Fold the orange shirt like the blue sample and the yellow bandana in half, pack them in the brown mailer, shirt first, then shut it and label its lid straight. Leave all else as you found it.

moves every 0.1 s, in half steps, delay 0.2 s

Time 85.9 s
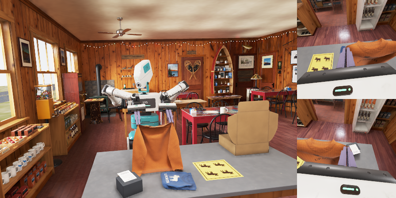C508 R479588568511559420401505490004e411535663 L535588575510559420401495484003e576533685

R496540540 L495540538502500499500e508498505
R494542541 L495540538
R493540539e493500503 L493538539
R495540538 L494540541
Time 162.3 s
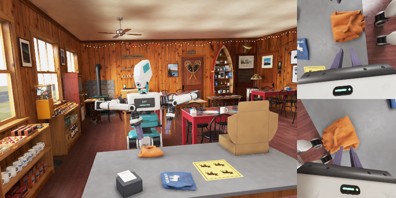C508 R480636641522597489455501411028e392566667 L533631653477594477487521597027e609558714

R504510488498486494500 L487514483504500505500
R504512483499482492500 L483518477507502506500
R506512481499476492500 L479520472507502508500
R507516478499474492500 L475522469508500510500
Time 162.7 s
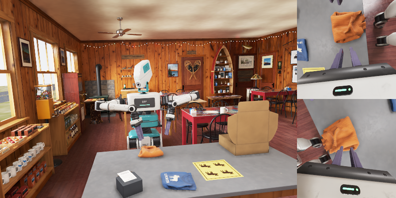C508 R480638640525596490461501408028e391567667 L532633651475594479487518597027e607559711

R507516478498472490500 L475524467508500510500
R507516478498472490500 L475524467506500511500
R507516478496474491500 L475524467506500511500e475516469
R507516480496472491500 L475524467508500510500
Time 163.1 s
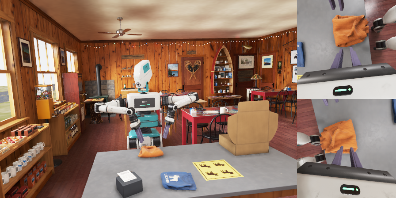C508 R482641635532594495480502402028e390572667 L527638644469594485487511599027e603562704

R507516480498472490500 L475524467508502510500
R507516480498474490500 L475524469505502509500
R508524482499478492500 L476526471505500507500
R511532485498484494500 L475528473505500507500
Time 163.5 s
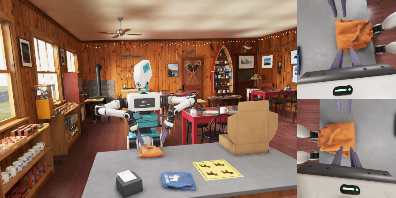C508 R483644631540592501501501400028e391577667 L521643637461592491487504599027e597566697

R512536487 L477534479
R512538491 L479538484
R509540495500500500500 L483542489
R505540496 L489546493
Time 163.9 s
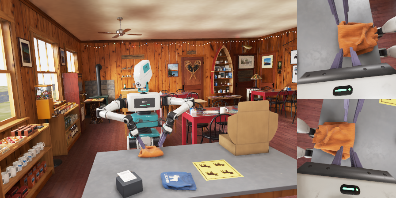C508 R485651627543590506513500401028e394582666 L515650631457590495488499599027e591572691

R502538499 L495542498
R500532500 L499536498
R500524500 L500528500
R500518500 L500520500
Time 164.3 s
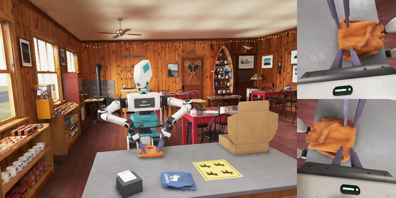C508 R487660626543590506513500401028e397587665 L513659630457590495487500599027e587577689

R498510501
hold
hold
hold
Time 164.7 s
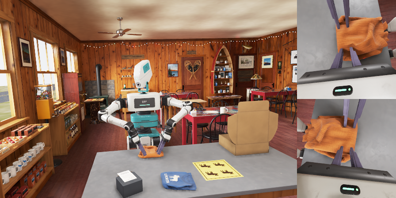C508 R487663626543590506513500401028e397589665 L513663630457590494487500599027e587580689

R500494500500500500490
R501486502500500500490
R501478504500500500490
R500470504e495478498
R500462504500500500491
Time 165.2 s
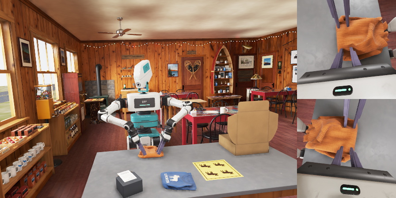C508 R487662627544590506513500401028e397588665 L513663630457590494487500599027e587580689

R502460510500500500491
R511468517497500499482
R522480524492500497500
R528492530490500495500
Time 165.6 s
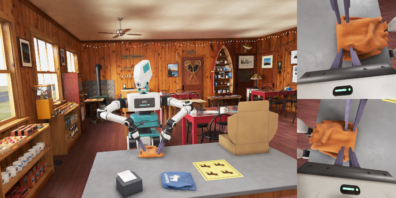C508 R487654628543590505513500401013e395583665 L513663630457590494487500599027e587580689

R531500531490500495500
R530504529488498496500
R528508528490498495500
R519520521494500496500
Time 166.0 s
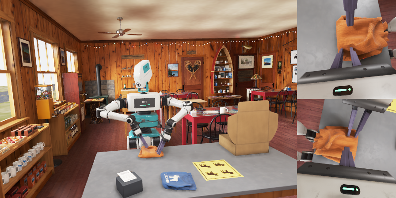C508 R492652634546589499513492401000e394582666 L513663630457590494487500599027e587580689

R508536514497500499500
R502542512
R502538516
R500526528
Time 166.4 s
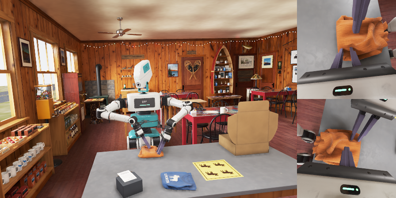C508 R496656639548588494513486402000e394584666 L513663630457590494487500599027e587580689

R495512538
R493504543
R493502543e487494505
R495502543
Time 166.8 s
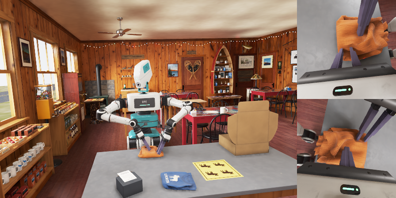C508 R496662645548588494513486402000e393587667 L513663630457590494487500599027e587580689

R495502543
R493504543
R493504543
R494502545
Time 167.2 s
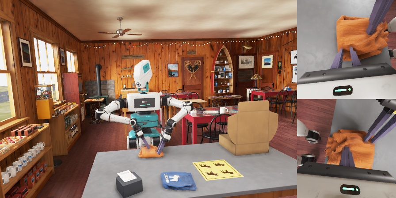C508 R495662655548588494513486402000e390587668 L513663630457590494487500599027e587580689

R493502543
R490502542
R490496540
R488482530
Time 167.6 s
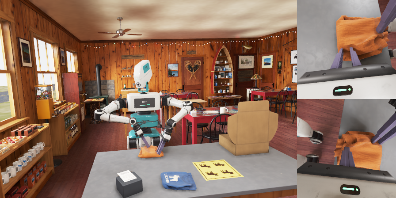C508 R493663664548588494513486402000e388588670 L513663630457590494487500599027e587580689

R486470518
R485466512e482474505
R486470509
R489478504
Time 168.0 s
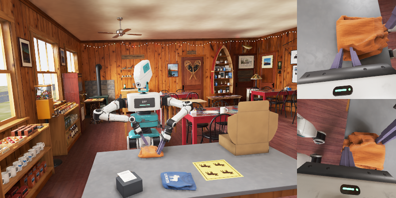C508 R491659671548588494513486402000e384587671 L513663630457590494487500599027e587580689

R493486503
R498492501
hold
hold
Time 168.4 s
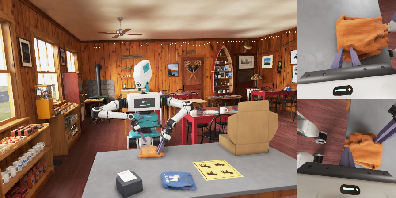C508 R488654672548588494513486402000e382584672 L513663630457590494487500599027e587580689

R500500500
R498498501500500500540 L501502502500500500507
R492492497501504502540 L503496501
R485484493501510504540 L504488500
R472472489503516507540 L507478502502498499500
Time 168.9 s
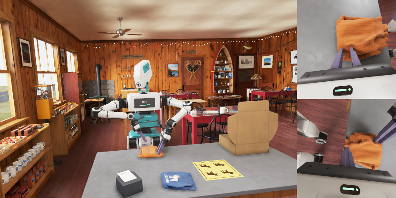C508 R488654673548588494513486402000e382583672 L513663630457590494488500599027e587580689

R462462484504520509540 L508470503
R455454483504524511540 L508460505501500497500e508470503
R450448481506526515540 L511456507
R447446479506528515538 L514458510500500496500
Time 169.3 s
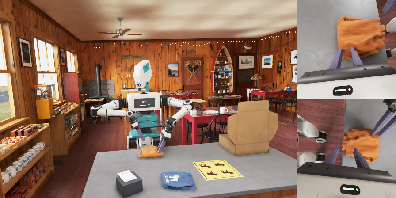C508 R482648670543590491503489401070e379579674 L514659630457590495487500599034e589577690

R450450481507530512500 L515462516500500494500
R458462484505530509500 L515464522500500494500
R465472486505530507500e491472510 L518466525500500494500
R470480488503532503500 L520470529499500492500
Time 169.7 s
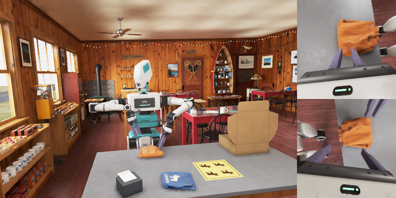C508 R471636666531594487482492402128e375571677 L517650632461592495487500599034e591570692

R473486487503532501500 L521474533499500492500
R474488488504532500500 L519476533499500492500
R474486488504532500500 L519476533499500492500
R474486488503532501500 L519474533499500492500
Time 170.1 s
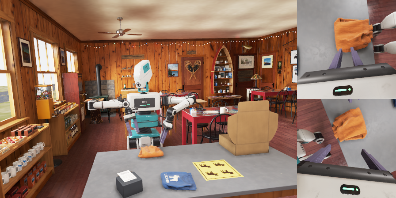C508 R464631663525595483459495409128e372567680 L521643639466594493486502599034e596565696

R474488488503532501500 L519474533501500491500
R475488490504530500500 L519474533501500491500
R475486490504530500500 L518474532498500490500e510472520
R475486490503532501500 L521474533498500490500
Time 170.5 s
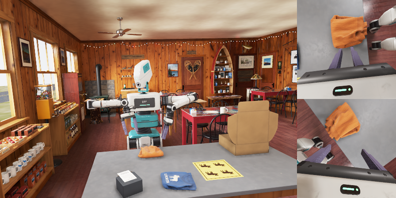C508 R458628661520596480438497422128e370566682 L525637646472596492486504599034e600560701

R472488489503532501500 L519474533499500492500
R474488488503532501500 L519476533499500492500
R475486490503532501500 L518476532501500491500
R473486491504532500500 L519474533501500491500
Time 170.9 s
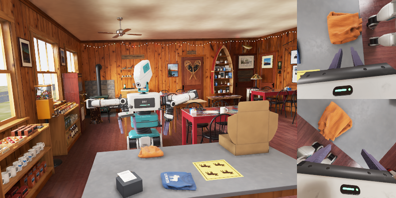C508 R452625658515596478421499439128e368565684 L530631654479597491486506599034e603555706

R472486489504532500500 L519472533499500492500
R473488491503532501500e495486508 L519474533499498492500
R476488492503530501500 L518476532499500492500
R477488491503528501500 L518476530499500492500
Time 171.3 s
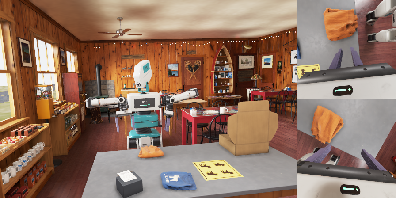C508 R446622656509597478408500461128e367564686 L534626661485598490487508599034e605552711

R480490493503524501500 L516480526502500493500
R485492495503518501500 L512486519500500496500
R490494495502512499500 L507490512500500496500
R495498498500506500500 L503494507
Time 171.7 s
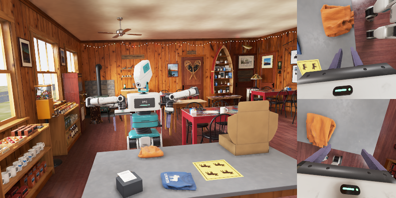C508 R441620654504598479402500481128e366562687 L538620667491599489487510599034e607549716

R497500499500502500500
hold
hold
hold
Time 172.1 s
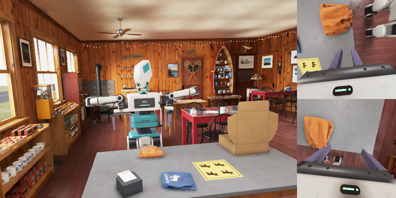C508 R440619654503598479401501487128e366561687 L539619669493599489487510599034e607549717

B501500503
B501500509
B500500517
B499500524
L503500501 B500500530
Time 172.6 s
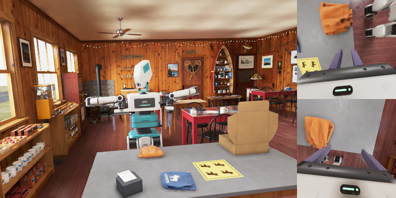C508 R441619653504598479401501486128e367561686 L540619670493599489486510599034e608549718

R502500499 B500500535
B500500541
B500500548
B500500553
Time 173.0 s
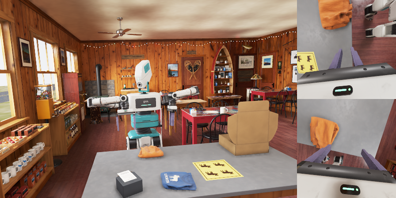C508 R451619650505598480403501477128e373561676 L548619675494599488477510597034e611549730

B500500558
B500500562
B500500567
L501500502 B500500571
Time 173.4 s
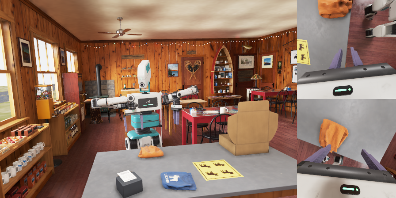C508 R468619646508598481408501462128e388561659 L560619687496599488462510592034e614549751

R503500501 B500500574
L500500500500498500500 B500500576
L500500500 B500500579
B500500581
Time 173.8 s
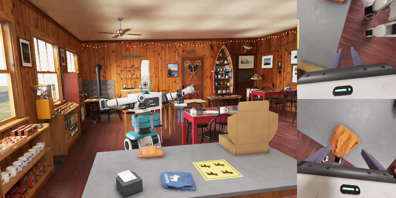C508 R493619646512598483418501443128e412561641 L574619706498599487443510581034e612549779

B500500582
B500500582
B500500583
B500500582
